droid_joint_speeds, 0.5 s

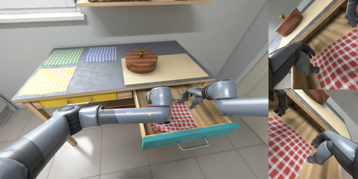R joints -54 131 21 120 43 -15 77, 519 -312 723, -4 -1 -100, 98 21 -4, 41, tips 17 18 124, 26 76 125, 6 76 125, -13 40 67. L joints 57 17 -71 103 23 -99 92, 502 -110 717, -3 0 -100, -100 -9 3, 42, tips 17 -18 123, 26 -76 124, 6 -76 125, -13 -40 67. Torso joints 462. Base. Head 0 45. Camera 132 -1 1220, 71 0 -71, 0 -100 0

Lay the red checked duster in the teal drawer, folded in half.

[-0.14, 0.01, 0.10, -0.05, -0.11, 0.01, 0.09, 0.56, 0.000, 0.000, 0.000, 0.000, 0.000, 0.000, 0.000, 0.000, 0.000, 0.000, 0.000, 0.000, -0.01, 0.00, -0.02, -0.03, -0.02, 0.03, 0.00, 0.56, 0.000, 0.000, 0.000, 0.000, 0.000, 0.000, 0.000, 0.000, 0.000, 0.000, 0.000, 0.000, 0.000, 0.000, 0.000, 0.000, 0.00, 0.00]
